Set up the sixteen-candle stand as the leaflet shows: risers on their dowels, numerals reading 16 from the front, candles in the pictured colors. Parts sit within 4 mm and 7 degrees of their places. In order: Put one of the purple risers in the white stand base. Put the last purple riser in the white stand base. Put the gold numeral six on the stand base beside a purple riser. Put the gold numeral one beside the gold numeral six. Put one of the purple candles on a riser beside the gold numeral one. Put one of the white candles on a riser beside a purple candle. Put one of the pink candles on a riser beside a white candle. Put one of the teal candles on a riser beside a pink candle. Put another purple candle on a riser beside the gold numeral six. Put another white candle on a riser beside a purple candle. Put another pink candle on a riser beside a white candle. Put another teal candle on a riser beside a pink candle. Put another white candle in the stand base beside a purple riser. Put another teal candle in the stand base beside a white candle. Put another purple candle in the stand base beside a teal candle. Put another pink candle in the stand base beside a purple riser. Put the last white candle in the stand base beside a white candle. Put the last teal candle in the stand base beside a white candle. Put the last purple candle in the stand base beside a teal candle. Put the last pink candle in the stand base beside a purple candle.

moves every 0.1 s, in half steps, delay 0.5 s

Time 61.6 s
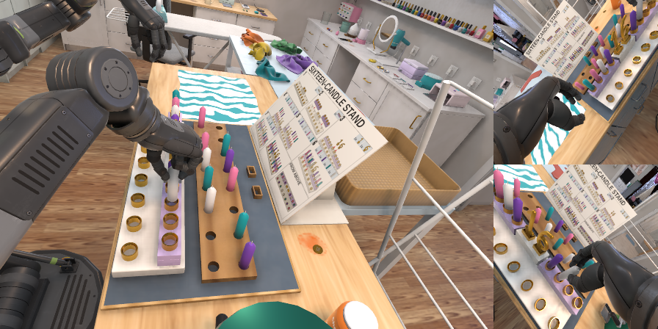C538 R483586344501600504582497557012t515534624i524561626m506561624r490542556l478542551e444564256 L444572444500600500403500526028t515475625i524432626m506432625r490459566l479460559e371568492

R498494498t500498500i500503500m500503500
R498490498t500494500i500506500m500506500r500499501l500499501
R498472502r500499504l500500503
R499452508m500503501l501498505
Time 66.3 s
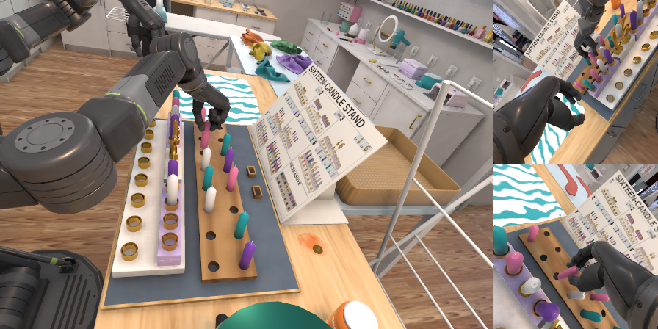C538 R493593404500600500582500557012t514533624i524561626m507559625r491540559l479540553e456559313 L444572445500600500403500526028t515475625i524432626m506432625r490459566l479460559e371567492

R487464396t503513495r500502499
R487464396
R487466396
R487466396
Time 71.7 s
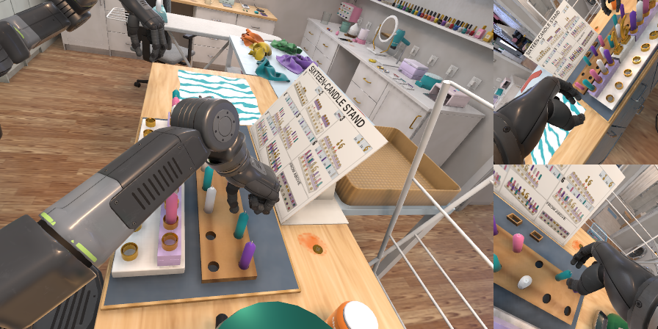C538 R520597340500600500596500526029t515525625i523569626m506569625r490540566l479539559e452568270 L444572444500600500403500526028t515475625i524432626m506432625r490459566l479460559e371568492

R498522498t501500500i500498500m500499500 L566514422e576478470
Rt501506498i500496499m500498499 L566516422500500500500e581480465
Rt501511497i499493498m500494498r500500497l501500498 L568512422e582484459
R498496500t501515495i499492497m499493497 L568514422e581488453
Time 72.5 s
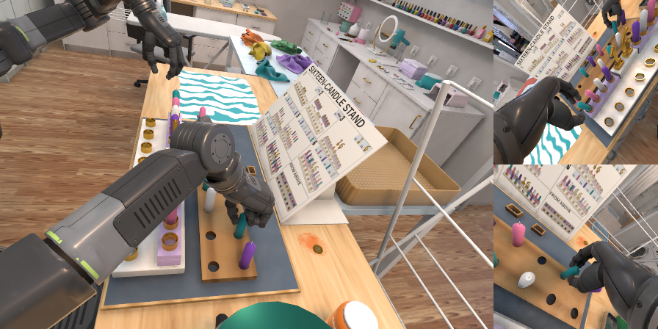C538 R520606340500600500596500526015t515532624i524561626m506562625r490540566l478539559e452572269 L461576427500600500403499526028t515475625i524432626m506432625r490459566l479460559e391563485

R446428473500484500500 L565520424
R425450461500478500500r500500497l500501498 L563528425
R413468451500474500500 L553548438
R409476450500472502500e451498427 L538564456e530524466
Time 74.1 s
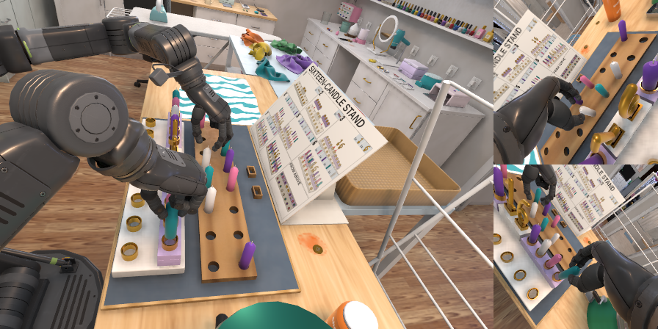C538 R487584322500600499582500557012t515534624i524561625m506561625r490542556l478542551e434566244 L496597388500600500403500526028t515475625i524432626m506432625r490459566l479460559e425566456

L497498506
hold
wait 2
R496508501502500500500 L498516502t500493500i500507500m501506500
R496516499 L500534502t500488500i500512500m501511500
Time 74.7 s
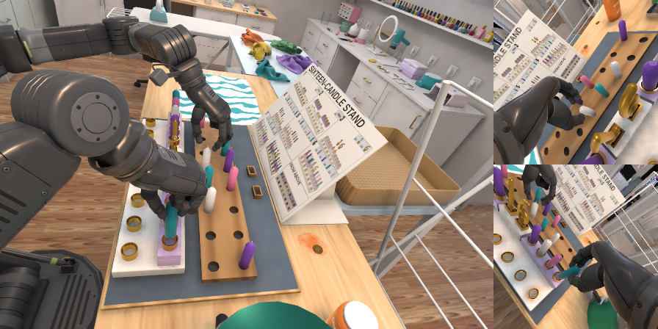C538 R487584322500600499582501557012t515534624i524561625m506561625r490543556l478542551e434566244 L496597389500600500403500526028t515475625i524432626m506432625r490459566l479460559e425566457

R498522500502500500500 L500542502t501495499i499503499m500502499
R498524502t501510497i499494498m500495498 L498538502t500498499i500503499m500502499
R498524502t500503499i499498499m500498499 L496526501t501497499i500503499m500502500
R498522502t500499500i500501500m500501500 Lt501490498i499508499m500506499r500500498l500500499
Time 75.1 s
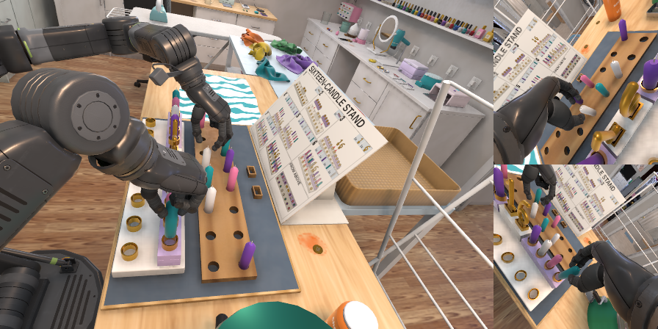C538 R487584322500600499582501557012t515534624i524561625m506561625r490543556l478542551e434566244 L496597389500600500403500526028t515475625i524432626m506432625r490459566l479460559e425566457

Rt500499500i500501500 Lt501488497m499507498r500500497l500500497
Rt500499500i500502500m500502500 L498496502t501487496i499507498
R498494502t500498500i500503500m500503500 L497478504t501486496i499507498m500507498r500500497l501500498
R498490502t500494500i500506500m500506500r500499501l500499501 L497452504t501485495i499508497m500507497r500500497l501499498
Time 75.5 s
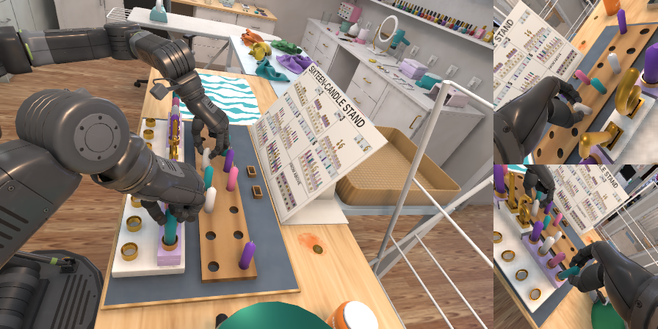C538 R487590322499600501582500557013t515533624i524561625m506561625r490543556l478542551e433569242 L496606389500600500403500526015t515468624i524439625m507438625r490459566l479460559e425571458

R496478501r500499502 L498422502t502484495i498508497l501499498e500458490
R492466501m500504500r500498506l501498505 L498402500m499508496r500500497l500500498e501448484
R484448501r500499504l501499504 L498388500l500500498e502446478
R473436502r500497504l501499506 L496386499e500446476
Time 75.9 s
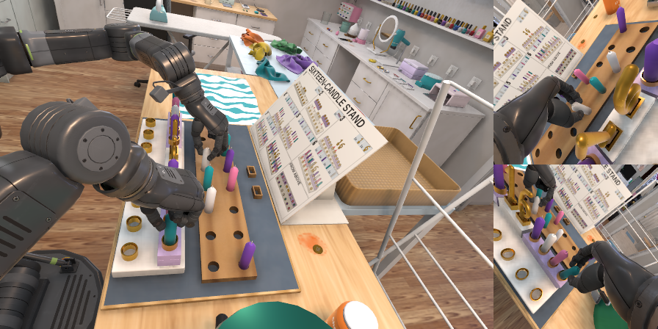C538 R487591322499600501582500557017t515531624i524563625m506563625r490543556l478542551e433570242 L496605389500600500403500526012t515467624i524441626m506439625r490459563l479460556e425571458

R461434504r500499505l500499504e500482502 L486388500m500507497r500499497l500499498e496442477
R453442504e496474501 L472394497e491446480
R459458503498500500500t501499500r500501503l500500502 L445412491e485456495
R471470501 L419436486e478464509
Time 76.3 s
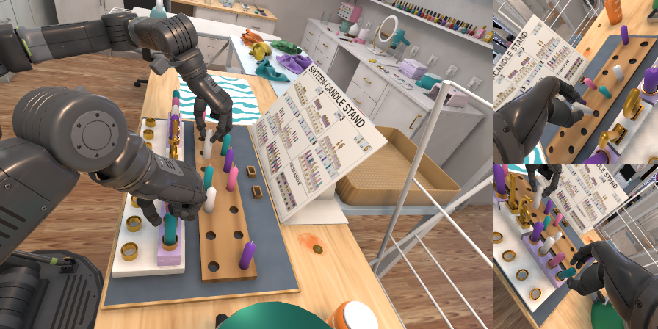C538 R486587322499600501582500557028t514526624i524568625m506568625r490541560l478540554e433568242 L496589389500600500403500526012t515467624i524441626m506440625r490459560l479460554e425564456

R483484503 L401464483r500499499l500499499e474474522
R493494503 L395494482e475488528
L395520482e476500533
L403546484e483512532
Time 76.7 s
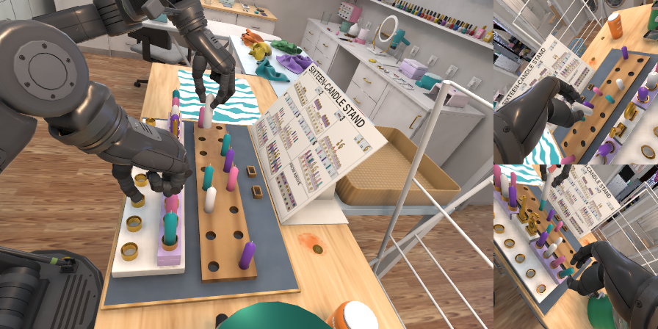C538 R478574322500600501582500557028t514525624i524568625m506569625r490540565l478539559e433563243 L492567388500600500403500526012t515467624i524441626m506440625r490459557l479459552e424552452

L425574487e491528531
L449592491e497540530
L474604498e502546523
L490598500
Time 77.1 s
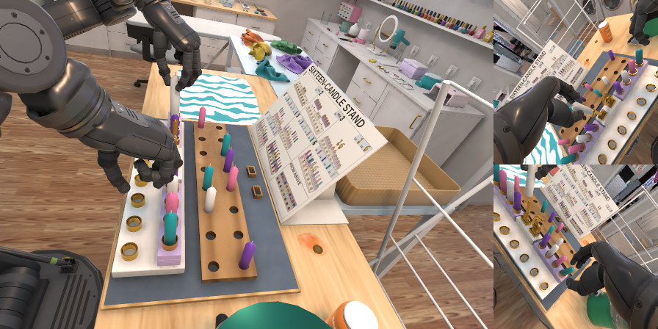C538 R476572322500600500582500557029t515525624i524568625m506569625r490540566l478539560e432561243 L473561384501600500403501526012t515467624i524441626m506440625r490458556l478458551e419546455

L496578501
L496550501
L496524501
hold
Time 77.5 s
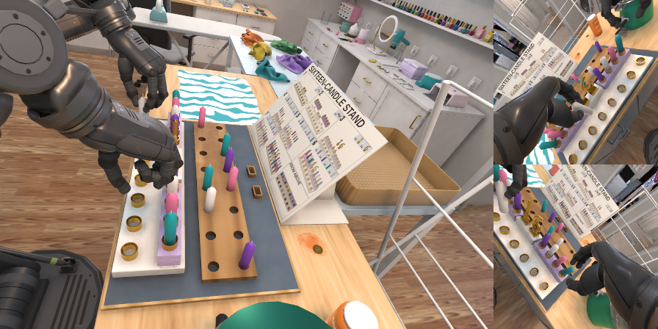C538 R476572322500600500582500557029t515525624i524568625m506569625r490540566l478539560e432561243 L459580382501600500403501526012t515467624i524441626m506440625r490458556l478458551e417553462

hold
hold
hold
L498508500498500500500
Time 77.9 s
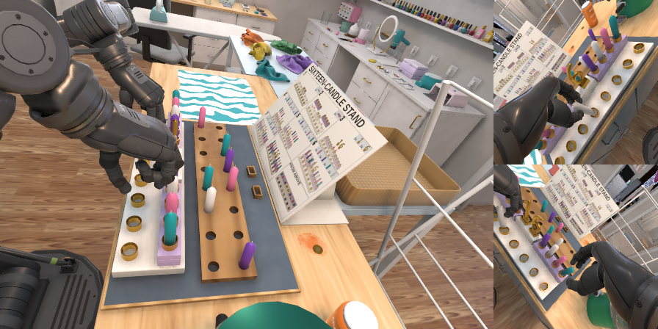C538 R476572322500600500582500557029t515525624i524568625m506569625r490540566l478539560e432561243 L458592382500600500403500526012t515467624i524441626m506440625r490458556l478458551e418560464

L498516498
L498522500t501485496m500508497r499499499
L498522502t501488497i499506499m500506498
L498524502t500496499i500502499m500502499r500499500
L496522501t500501500i500499500m500499500r501501500
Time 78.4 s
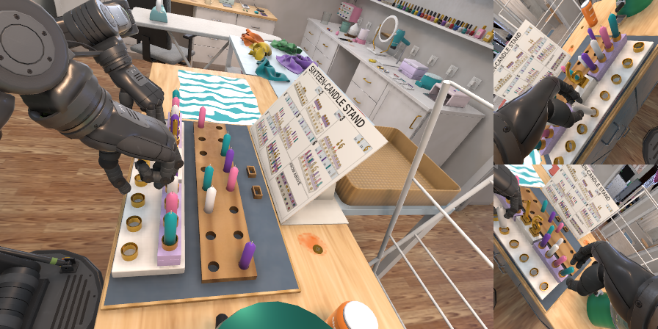C538 R476572322500600500582500557029t515525624i524568625m506569625r490540566l478539560e432561243 L459592382500600500403500526012t515467624i524441626m506440625r490458556l478458551e418560464

Lt500501500
L498500502t500501500i500498500m500498500
L498496502t500502500i500497500m500498500
L500492502t500506500i500493500m500494500r500500502l500501501
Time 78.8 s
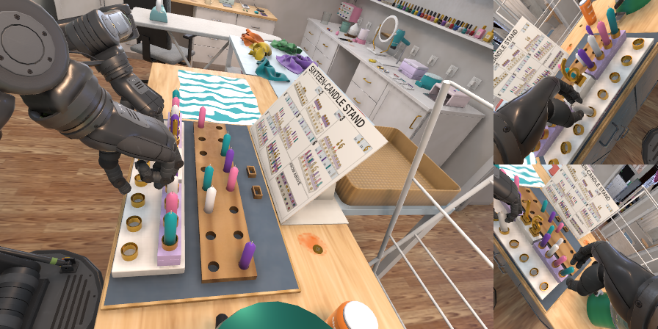C538 R476572322500600500582500557029t515525624i524568625m506569625r490540566l478539560e432561243 L459597381500600499403500526012t514467625i524440626m506440625r490457556l478458551e418562465

L498474502i499493500m500493500r499501504
L498454502t501504500m500495500r499499505l501502505
L504430503r500501506l500501503e495462491
L511412508r500500504l501501506e493456493
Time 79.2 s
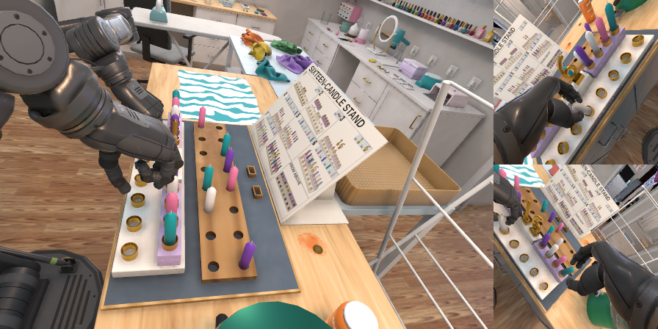C538 R476572322500600500582500557029t515525624i524568625m506569625r490540566l478539560e432561243 L458600381500600499403500526016t514469625i524439626m506438626r491458556l478458551e418564465

L531410519l500501504e491462492
L552426531r500500502l501501504
L574454543
L585476549
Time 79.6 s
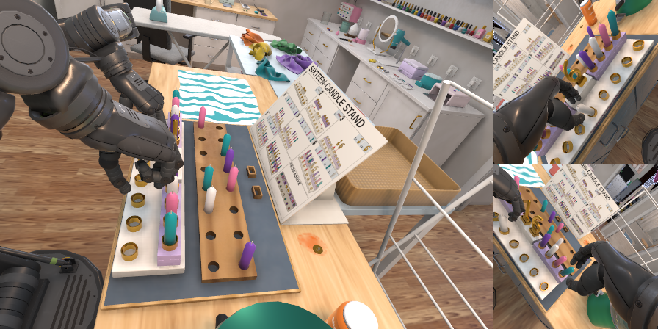C538 R476572322500600500582500557029t515525624i524568625m506569625r490540566l478539560e432561243 L459594382500600499403500526029t515475625i523431626m506431626r490458560l478460554e418562465

L586500553r500501501
L588508553e509516497
L589512551e512514492
L587514549e516516487
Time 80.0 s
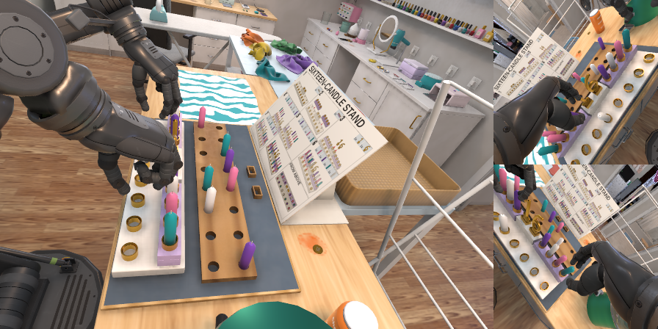C538 R476572322500600500582500557029t515525624i524568625m506569625r490540566l478539560e432561243 L469576387500600499403500526029t515475625i523431626m506431626r490459565l479461559e417554463

L585528549e519520485
L580544546
L561560537
L540574525
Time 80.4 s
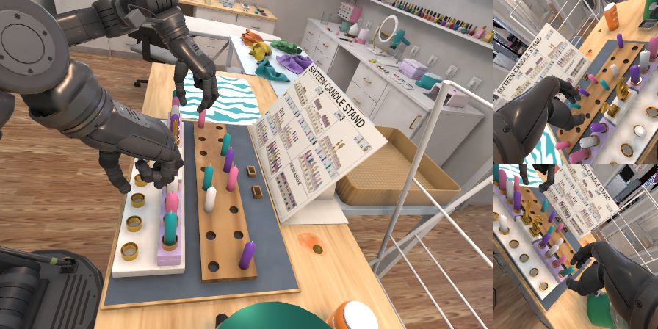C538 R476572322500600500582500557029t515525624i524568625m506569625r490540566l478539560e432561243 L486577397499600499403500526029t515475625i523431626m506431626r490460566l479461559e418557463

L520568513
L505548505
L498524502
hold
